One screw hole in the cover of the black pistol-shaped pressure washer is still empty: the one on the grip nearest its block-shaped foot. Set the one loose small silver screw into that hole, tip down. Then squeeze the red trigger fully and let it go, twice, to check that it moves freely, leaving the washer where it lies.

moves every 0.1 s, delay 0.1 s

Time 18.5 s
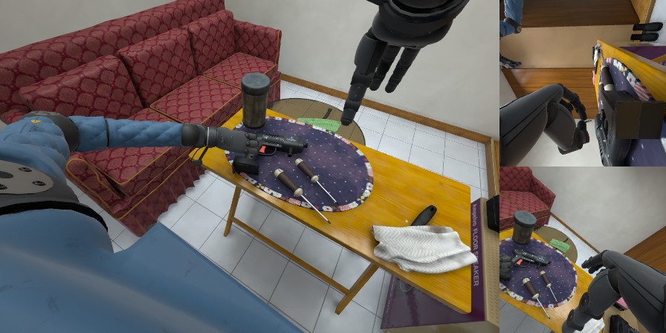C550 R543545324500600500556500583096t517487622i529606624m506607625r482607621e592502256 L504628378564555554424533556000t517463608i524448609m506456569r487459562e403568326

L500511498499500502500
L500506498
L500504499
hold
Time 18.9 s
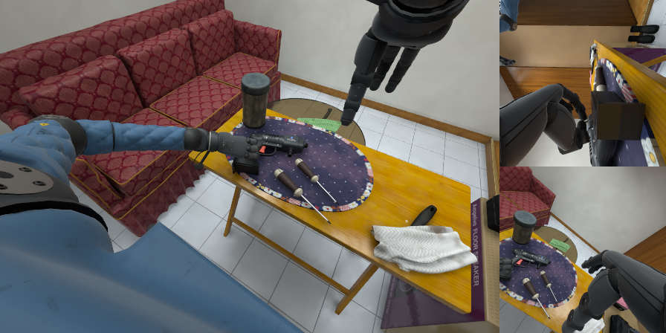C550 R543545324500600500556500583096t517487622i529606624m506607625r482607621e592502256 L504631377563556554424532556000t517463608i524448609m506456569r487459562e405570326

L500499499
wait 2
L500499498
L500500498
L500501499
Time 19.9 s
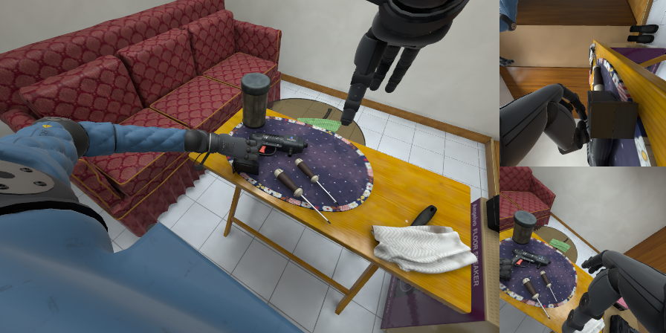C550 R543545324500600500556500583096t517487622i529606624m506607625r482607621e592502256 L504633377563556554423533555000t517463608i524448609m506456569r487459562e405571326

L500501498496499504500
L501500498493498507500i500502499
L501499498491497509500
L501498498489496511500
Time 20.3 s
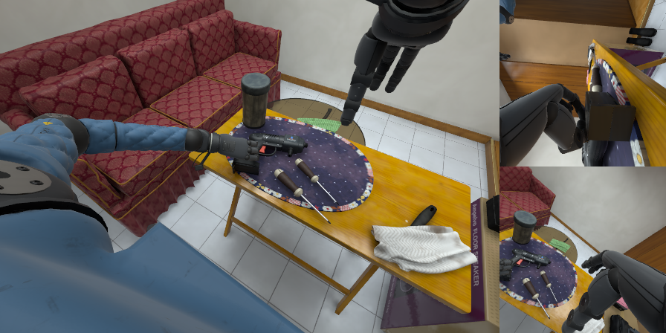C550 R543545324500600500556500583096t517487622i529606624m506607625r482607621e592502256 L504634377557565550420531551000t517462607i524450608m506456569r487459562e406567329

L501498499488496512500
L502498499488496512500
L502498499488496512500
L502498500488496512500
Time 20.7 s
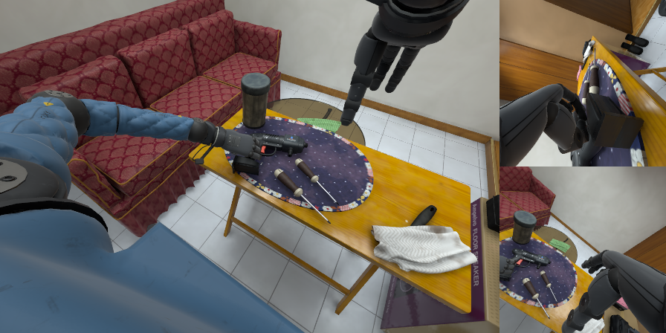C550 R543545324500600500556500583096t517487622i529606624m506607625r482607621e592502256 L504635377542581541412525541000t517462607i524450608m506456569r487459562e411557335

L501499500487496512500
L501499500487496512500
L501499500488496511500
L501499501490497509500
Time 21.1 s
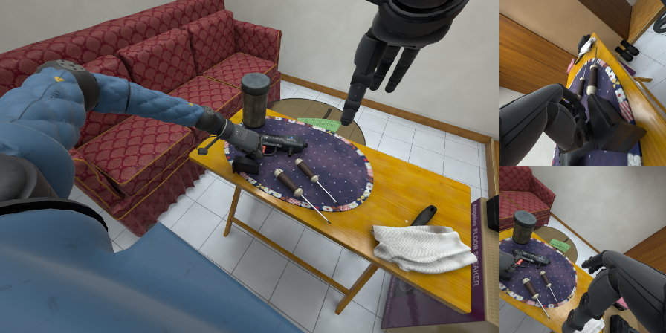C550 R543545324500600500556500583096t517487622i529606624m506607625r482607621e592502256 L503635377522594524406515531000t517462607i524450608m506456569r487459562e420547341

L501498500491498508500
L501498499
hold
hold
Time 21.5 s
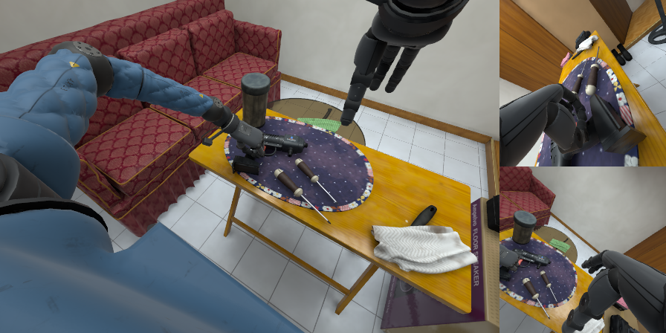C550 R543545324500600500556500583096t517487622i529606624m506607625r482607621e592502256 L503636377515597517405510528000t517462607i524450608m506456569r487459562e425544343

L500498498500500500500
hold
Lt501500500i500499500m500500501r500500501
Lt501504500i501493501m500500504r500501503
Lt500506500i501490500m500500506r500501505
Li501492500
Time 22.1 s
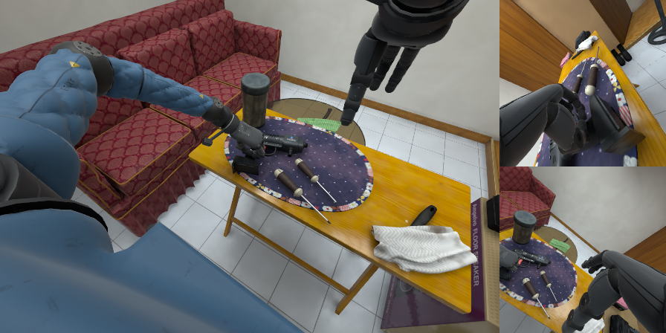C550 R543545324500600500556500583096t517487622i529606624m506607625r482607621e592502256 L503636377515597517405510528000t517466607i525442608m506456574r487460566e425544343

hold
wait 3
L501499499
hold
L501499498
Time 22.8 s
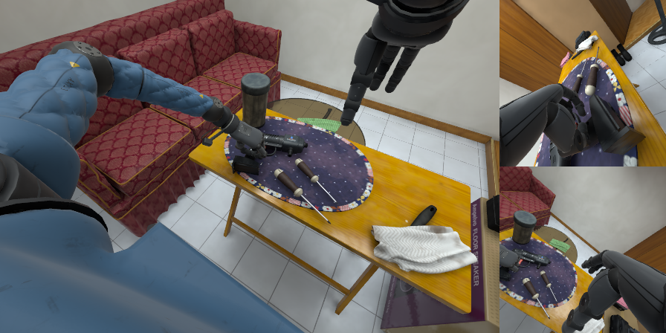C550 R543545324500600500556500583096t517487622i529606624m506607625r482607621e592502256 L504636377515597517405510528003t517467607i525440609m506456575r487460567e425544343

hold
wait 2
Lt500494500i499504500
hold
Li499505500
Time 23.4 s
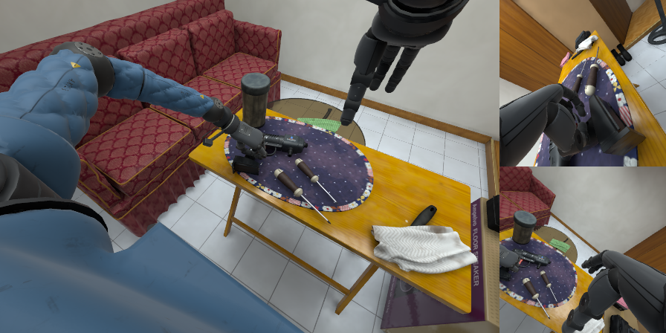C550 R543545324500600500556500583096t517487622i529606624m506607625r482607621e592502256 L504636377515597517405510528000t517463607i525443609m506456575r487460567e425544343

Lt500497500i499505500
Lt500497500i499505500
hold
Lt500501500i500501500
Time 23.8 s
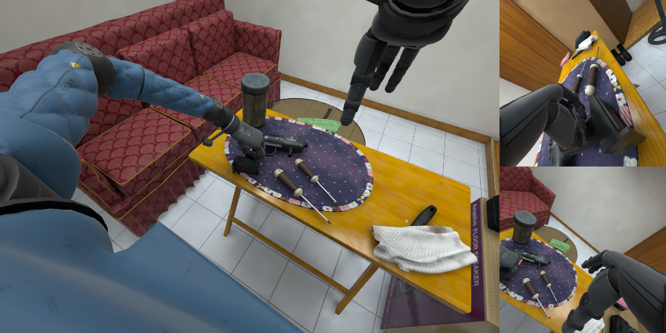C550 R543545324500600500556500583096t517487622i529606624m506607625r482607621e592502256 L504636377515597517405510528000t517461608i524448609m506456575r487460567e425544343

Lt501498499i500502499m500500499r500500499
Li500503499m500500497r500500497
hold
Li500502499m500500497r500500497
Lm500500497r500499498
Lr500499498
Li500502499m500500498
L499497498r500500499
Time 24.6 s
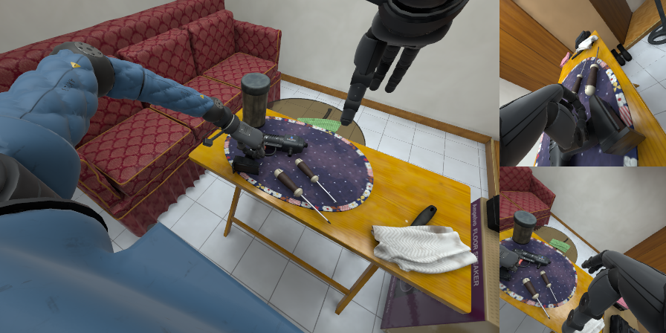C550 R543545324500600500556500583096t517487622i529606624m506607625r482607621e592502256 L504636377515597517405510528000t517460607i524449609m506456569r487459562e425544343

L498496498
L498496498500500501500
L499497498498500503500
L500497498496500506500
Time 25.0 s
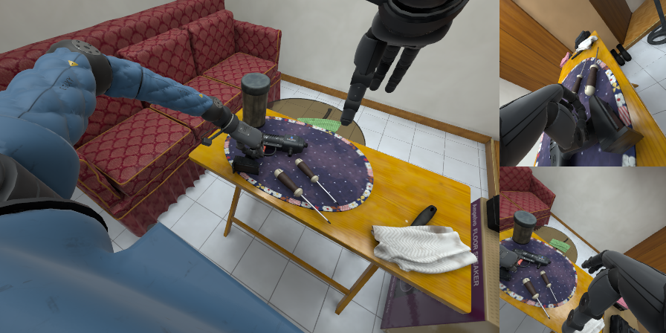C550 R543545324500600500556500583096t517487622i529606624m506607625r482607621e592502256 L503635376513598515404509528000t517460607i524449609m506456569r487459561e425543343

L501498499494500510500e519494505
L501498499492500514500e526495506
L501499499491500516500e529498505
L502498500491500516500e531505505
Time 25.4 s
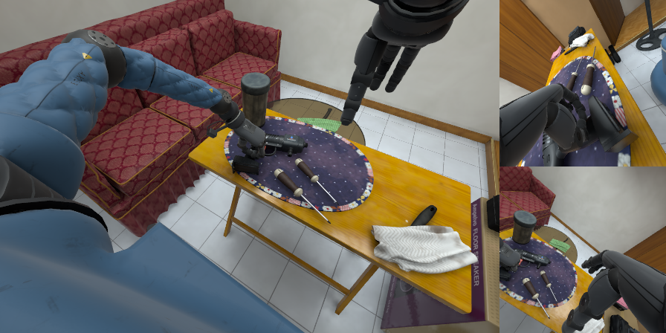C550 R543545324500600500556500583096t517487622i529606624m506607625r482607621e592502256 L502635376492600502404492528000t517460607i524449609m506456569r487459561e435540345

L501499499491500515500e529508503
L501499499493500513500t500498499i500501499e526510502
L501499499495501509500
hold
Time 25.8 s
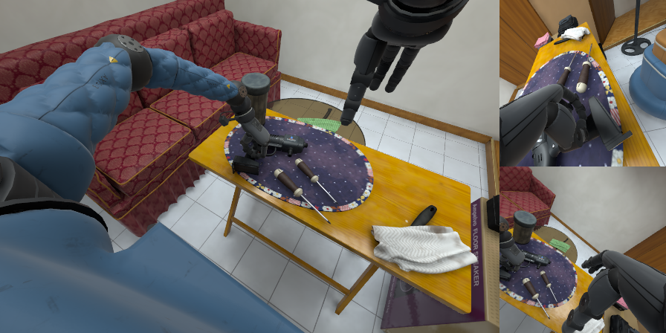C550 R542545324500600500556500583096t517487622i529606624m506607625r482607621e592502256 L502635376476597493407479530000t517460607i524449609m506456569r487459561e444543346

L500498498500500501500
hold
L500498499
L500498499501500498500i500502499
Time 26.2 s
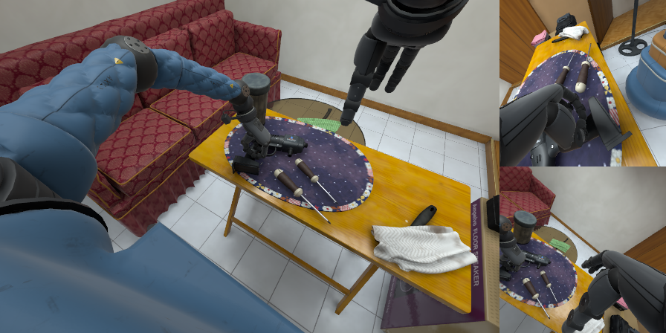C550 R542545324500600500556500583096t517487622i529606624m506607625r482607621e592502256 L502635376476597493407479530000t517460607i524449609m506456569r487459561e445543346

L500498498503500493500
L499498498505500490500
L498499499505499489500
L499498499504499492500
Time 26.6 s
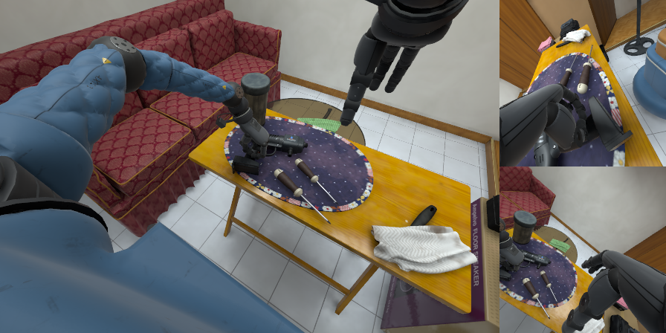C550 R542545324500600500556500583096t517487622i529606624m506607625r482607621e592502256 L502635376488599498405489529000t517460607i524449609m506456569r487459561e437544345

L500498499502500496500
hold
hold
hold
hold
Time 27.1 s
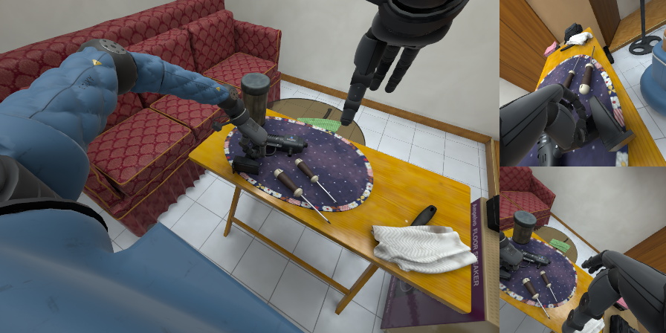C550 R542545324500600500556500583096t517487622i529606624m506607625r482607621e592502256 L502635376492600500404492528000t517460607i524449609m506456569r487459561e435544345

hold
L500499497
hold
hold
L500498499
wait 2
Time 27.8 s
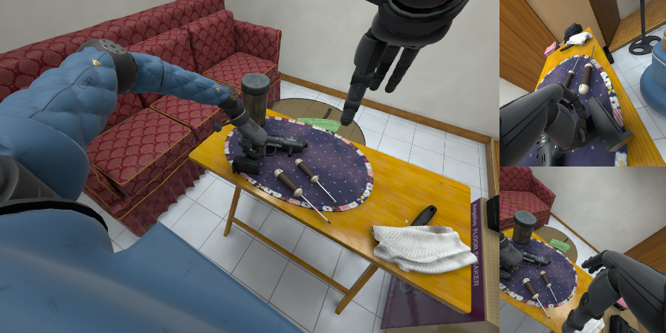C550 R543545324500600500556500583096t517487622i529606624m506607625r482607621e592502256 L502636376491600500404492528000t517460607i524449609m506456569r487459561e435544345

L500499499
hold
L500500498
hold
hold
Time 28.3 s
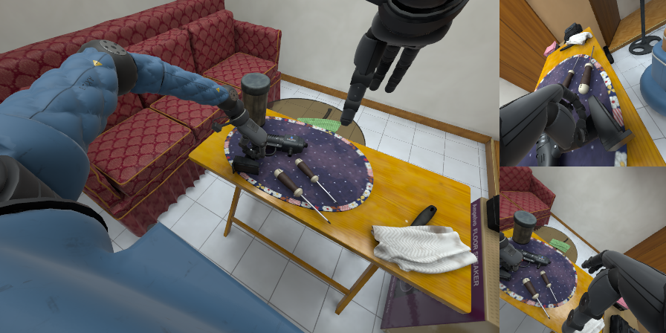C550 R543545324500600500556500583096t517487622i529606624m506607625r482607621e592502256 L502636376491600500404492528000t517460607i524449609m506456569r487459561e435544345

L501498499
hold
hold
L499499499
hold
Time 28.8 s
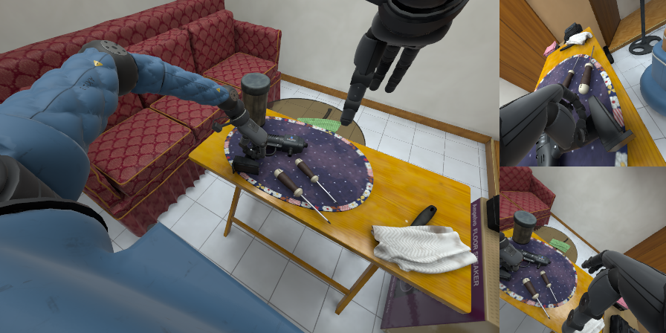C550 R543545324500600500556500583096t517487622i529606624m506607625r482607621e592502256 L502636376491600500404492528000t517460607i524449609m506456569r487459561e435545345

L499498498
hold
L501498497
hold
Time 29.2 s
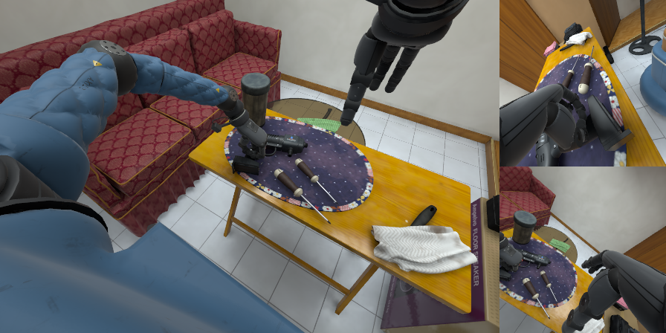C550 R543545324500600500556500583096t517487622i529606624m506607625r482607621e592502256 L502636376491600500404492528000t517460607i524449609m506456569r487459561e435544345

L502498499
L501498501
hold
L498498500
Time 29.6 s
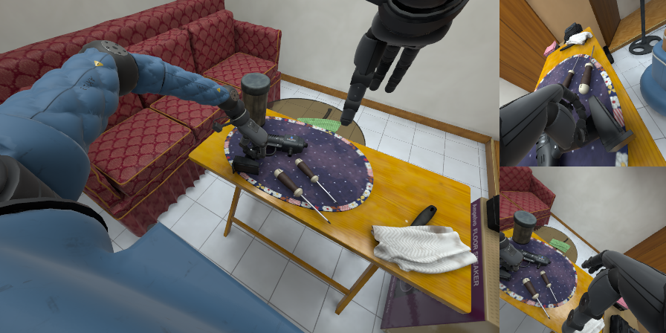C550 R543545324500600500556500583096t517487622i529606624m506607625r482607621e592502256 L502636376491600500404492528000t517460607i524449609m506456569r487459561e435545345

L498498499
L498498497
L500498496
L501498496
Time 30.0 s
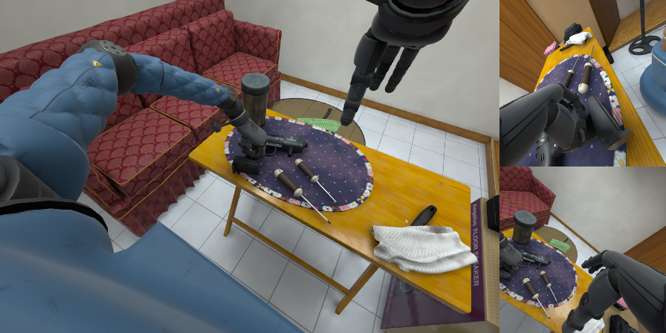C550 R542545324500600500556500583096t517487622i529606624m506607625r482607621e592502256 L502636376492600500404492528000t517460607i524449609m506456569r487459561e435544345

L502499497
L503499499
L502498501
L500498501
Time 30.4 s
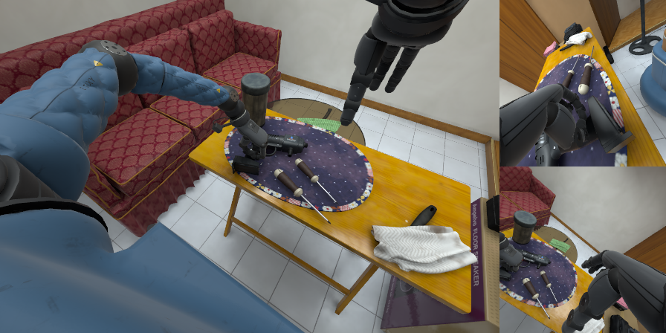C550 R543545324500600500556500583096t517487622i529606624m506607625r482607621e592502256 L503636376491600500404492528000t517460607i524449609m506456569r487459561e435545345

L498498500
L498498499
hold
L500498497
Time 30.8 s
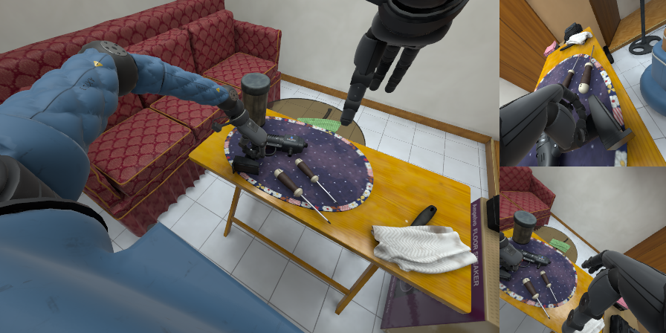C550 R542545324500600500556500583096t517487622i529606624m506607625r482607621e592502256 L502636376491600500404492528000t517460607i524449609m506456569r487459561e435545345

L501498497
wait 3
Lt501499499i500501499
Lt500503500i500497500m500500503r500500502
Lt501507500i501492500m500500505r500501505
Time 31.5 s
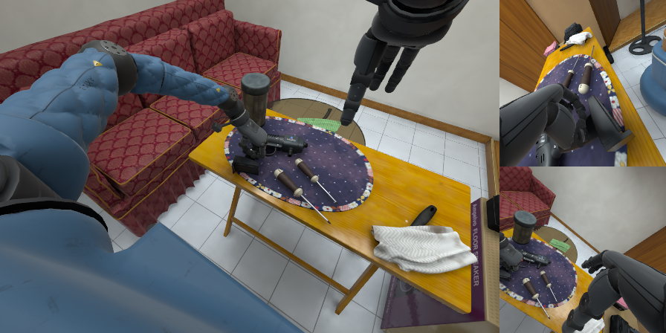C550 R543545324500600500556500583096t517487622i529606624m506607625r482607621e592502256 L502636376491600500404492528000t517461607i524448608m506456569r487459562e435545345

Lt500507501i501491501m500500505
hold
Li500497500m500500502r500500501
Lt500501500m500500501
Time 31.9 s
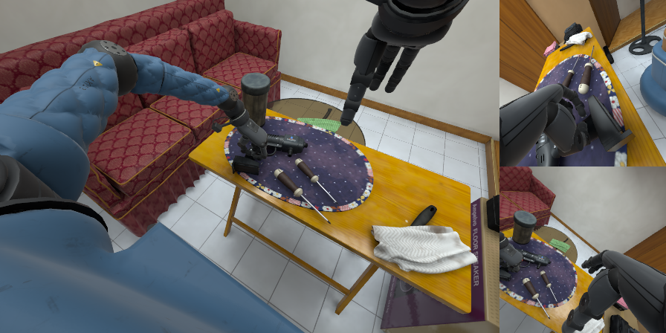C550 R543545324500600500556500583096t517487622i529606624m506607625r482607621e592502256 L502636376491600500404492528003t517467608i525439609m506456574r487460566e435545345

hold
hold
L500496499
L500494499
L500492499
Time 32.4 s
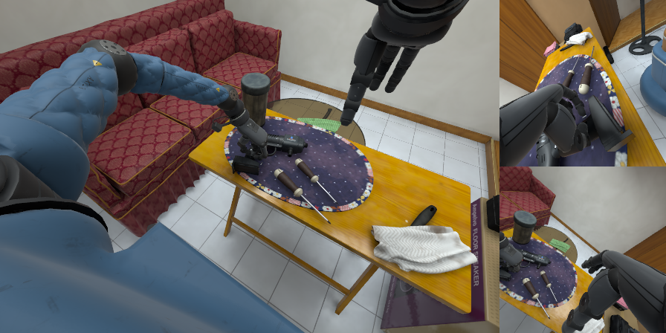C550 R543545324500600500556500583096t517487622i529606624m506607625r482607621e592502256 L502635376492600500404492528004t517468608i525439609m506456575r487460566e435544345

L500491499
L501489501
L501489501
L501490501
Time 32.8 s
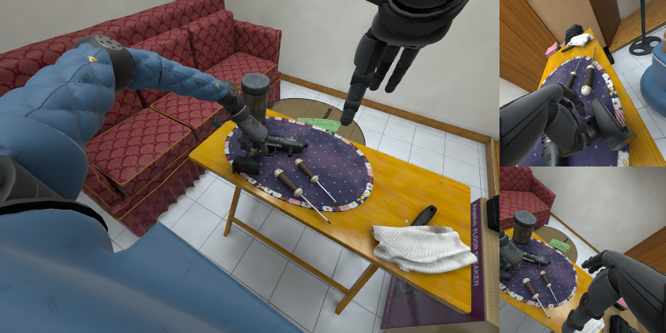C550 R543545324500600500556500583096t517487622i529606624m506607625r482607621e592502256 L502632377492600500404492528004t517468608i525439609m506456575r487460566e434542345

L501493501
hold
hold
L500498498
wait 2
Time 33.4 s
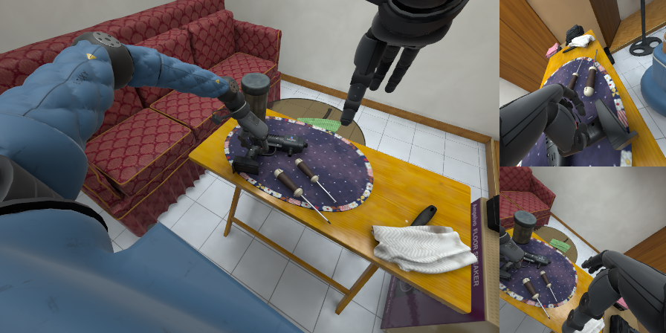C550 R543545324500600500556500583096t517487622i529606624m506607625r482607621e592502256 L503630377491600500404492528004t517468608i525439609m506456575r487460566e434541345

L500493499502500501500
L499488499504501502500
L498487500508501504500e497489500
L497490500511502506500e496489499
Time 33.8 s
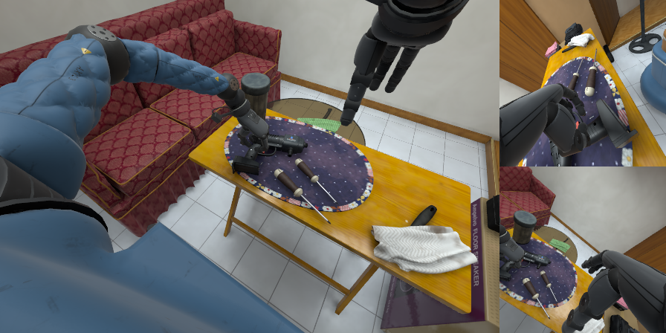C550 R543545324500600500556500583096t517487622i529606624m506607625r482607621e592502256 L502627378488599506405487529004t517468608i525439609m506456575r487460566e433538345

L497492501514502508500e500489500
L498493501516502509500e502489500
L497495500516503509500e503490500
L497495501516503509500e504491500
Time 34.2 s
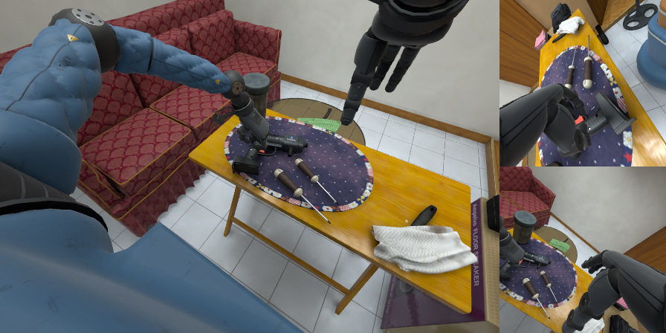C550 R543545324500600500556500583096t517487622i529606624m506607625r482607621e592502256 L500624380476592531410467527004t517468608i525439609m506456575r487460566e432532345

L498495501514502508500e504494500
L499496501511502506500e503498500
L499497500506501503500e504501501
L499498499502500501500
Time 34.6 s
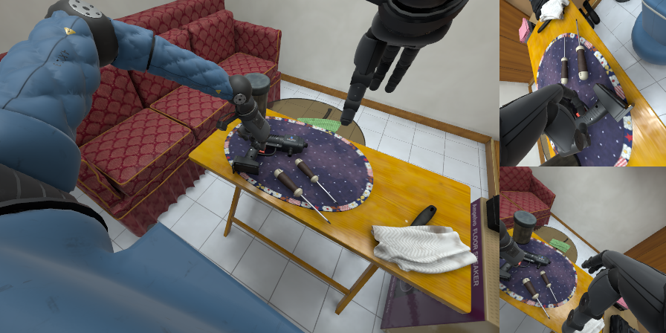C550 R542545324500600500556500583096t517487622i529606624m506607625r482607621e592502256 L499623381470585543413457523004t517468608i525439609m506456575r487460566e433531345

hold
hold
hold
Lt512494502i501491504m500500505r500500501
Lt534479500i503465510m500489531r500501515
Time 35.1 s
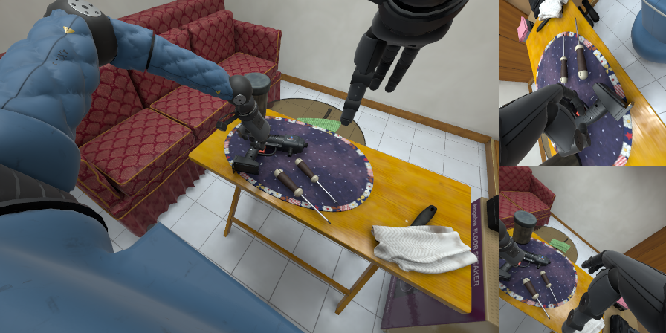C550 R542545324500600500556500583096t517487622i529606624m506607625r482607621e592502256 L499623381470585544413457523004t520467608i525437610m506456576r487460567e433530345

Lt545462489i506434499m500446549r499474546
Lt536449475i507434485m500403527r494424546
Lt507448467i505455478m500405493r492403517
Lt494465475m500443476r493422483
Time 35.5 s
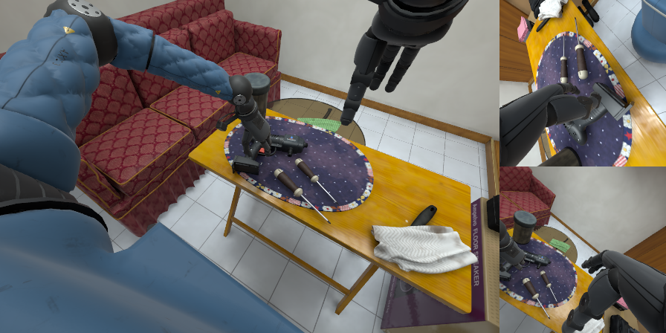C550 R542545324500600500556500583096t517487622i529606624m506607625r482607621e592502256 L499623381470585544413457523032t568408582i533360600m506358611r480377614e433530345

Lt489482487i500496496m500487491r497472486
Lt494496499i499505504m500508507r499494495
Lt495507509i499510510m500552522r502521513
Lt490515515i497522517m500595498r507573511
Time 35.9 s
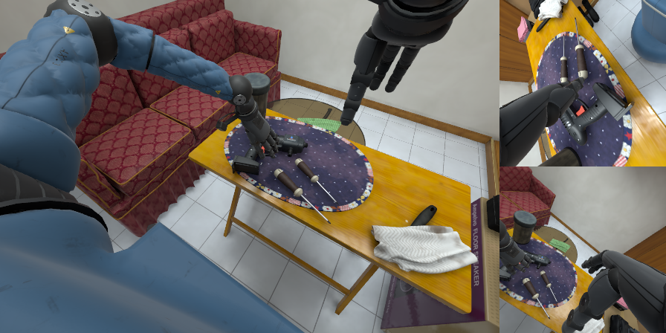C550 R542545324500600500556500583096t517487622i529606624m506607625r482607621e592502256 L499623381470585544413457523018t558400578i533363603m506368618r479367607e433530345

Lt482520516i498521515m500592456r508597473
Lt481515510i498519512m500554443r505572442
Lt487509505i499511506
Lt494506503
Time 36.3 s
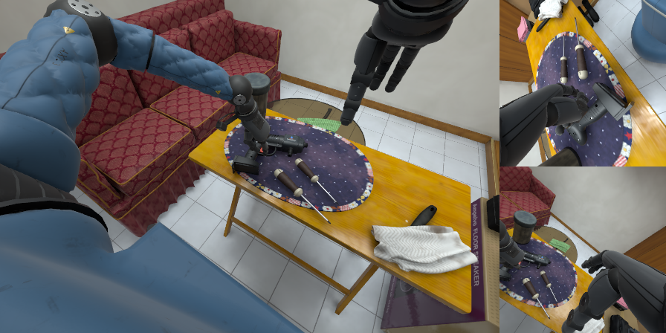C550 R542545324500600500556500583096t517487622i529606624m506607625r482607621e592502256 L499623381470585544413457523000t538419593i530387620m506460572r487463566e433530345

Lt497504502m500500493r500500494
Lt499503503i500501500m500499495r500500498
Lt499503504
Lt499503504
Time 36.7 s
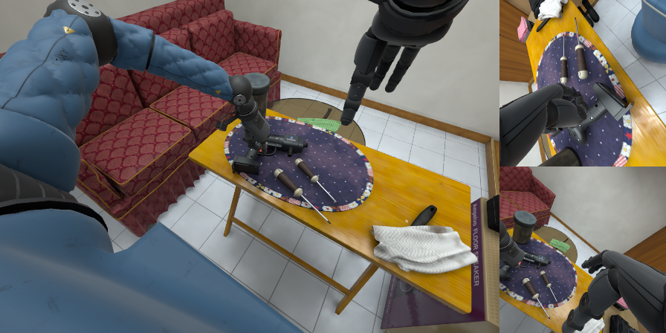C550 R542545324500600500556500583096t517487622i529606624m506607625r482607621e592502256 L499623381470585544413457523000t536424598i530390621m506459565r487463560e433530345

Lt499503504
Lt499503504
Lt499504504
Lt499504504
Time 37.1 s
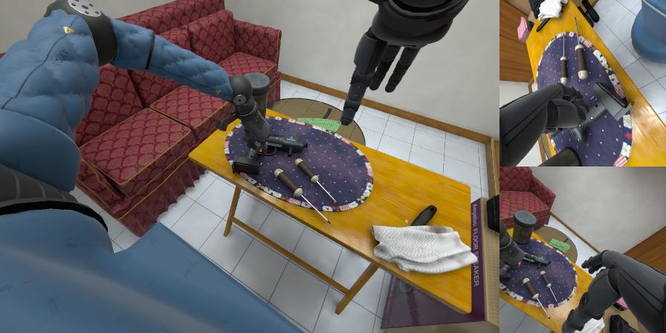C550 R542545324500600500556500583096t517487622i529606624m506607625r482607621e592502256 L499623381470585544413457523000t534428602i530390621m506459565r487463559e433530345

Lt499504504
Lt499504504
Lt499504504
Lt499504504
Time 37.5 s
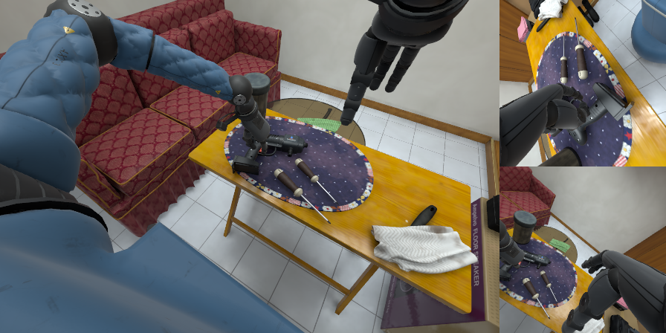C550 R542545324500600500556500583096t517487622i529606624m506607625r482607621e592502256 L499623381470585544413457523000t533432607i530390621m506459565r487463559e433530345

Lt498504503
Lt498504503
Lt499504503
Lt498509507i500501501m500500501
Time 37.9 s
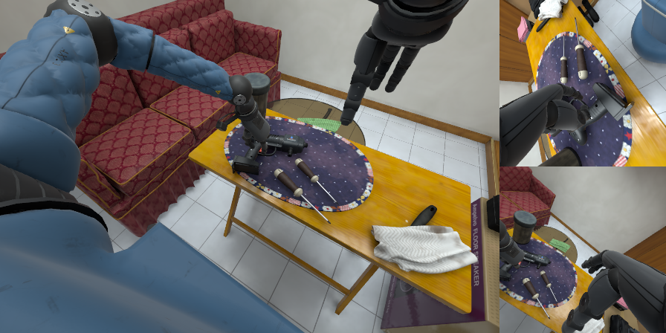C550 R542545324500600500556500583096t517487622i529606624m506607625r482607621e592502256 L499623381470585544413457523000t532438611i530390621m506459565r487463559e433530345

Lt495530514i500502502m500499503r500499501
Lt490554514i500504502m500498507r500498504
Lt489557507i500504502m500499507r500499504
Lt491546498i500503501m500499506r500499505
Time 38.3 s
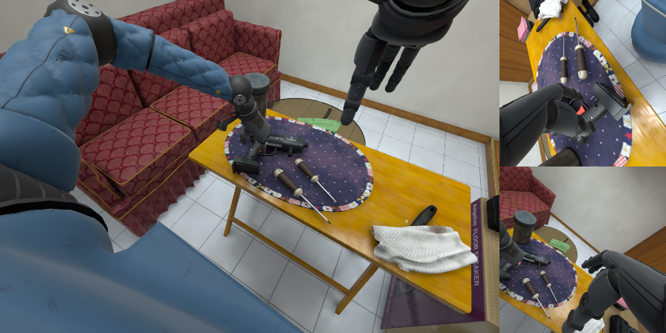C550 R542545324500600500556500583096t517487622i529606624m506607625r482607621e592502256 L499623381470585544413457523051t521493626i529393623m506458572r487461563e433530345

Lt494527495m500498504r500498504
Lt497514496
hold
hold
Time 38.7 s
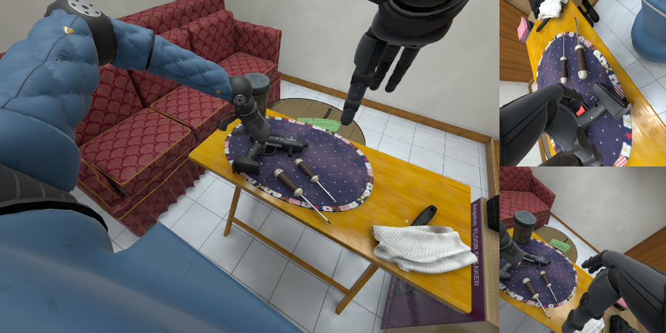C550 R542545324500600500556500583096t517487622i529606624m506607625r482607621e592502256 L499623381470585544413457523070t517512622i529395623m506456575r487460567e433530345

Lt500501500
L500499498
L500503498
L500508498e501511501
L500512499e500517501
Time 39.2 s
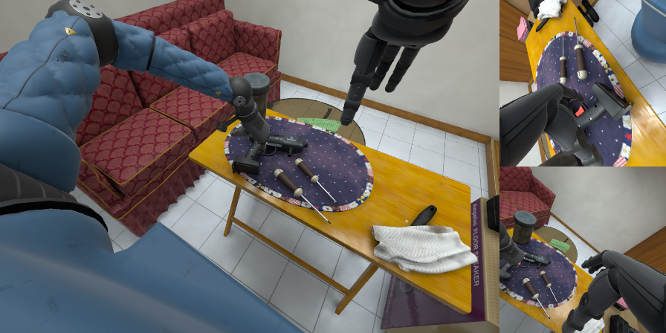C550 R543545324500600500556500583096t517487622i529606624m506607625r482607621e592502256 L499625381470585544413457523071t517513622i529395623m506456575r487459567e433532345

L500513500e501519501
L499512500e502516501
L498511499e500512500
L498509499e501510500
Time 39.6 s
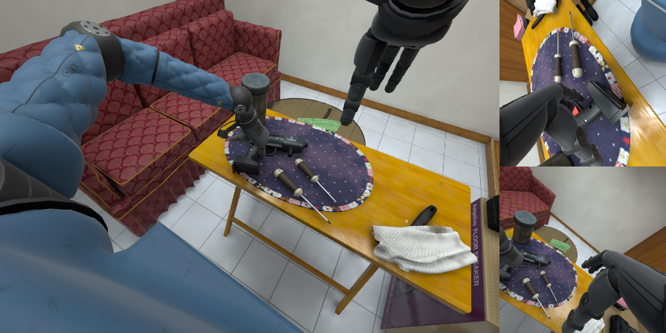C550 R543545324500600500556500583096t517487622i529606624m506607625r482607621e592502256 L498632381470585543413457523071t517513622i529395623m506456575r487459567e432539345

L498507500
L498506500
L498505499
L499504499
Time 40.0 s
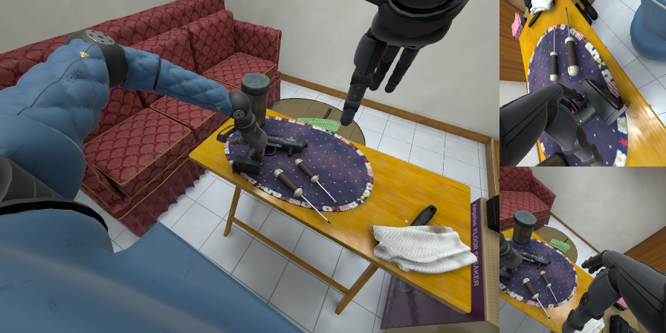C550 R543545324500600500556500583096t517487622i529606624m506607625r482607621e592502256 L498635382470585544413457523071t517513622i529394623m506456575r487459567e432541345

L500503499
L501502499
L501501498i500501500
L502500497
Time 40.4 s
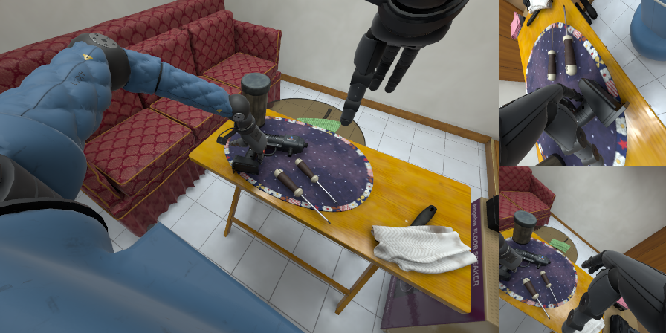C550 R543545324500600500556500583096t517487622i529606624m506607625r482607621e592502256 L498637382470585544413457523071t517513622i529395623m506456575r487459567e433542345

L504499497
L504499497i500499500
L504498497
L504498497
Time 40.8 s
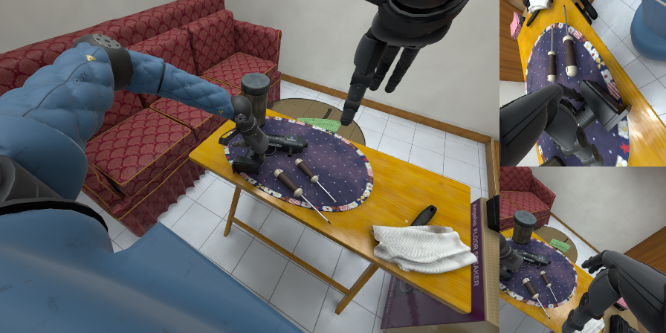C550 R543545324500600500556500583096t517487622i529606624m506607625r482607621e592502256 L500637381470585544413457523071t517513622i529394623m506456575r487459567e434542345

L505498497
L504499497
L504499497
L504498497
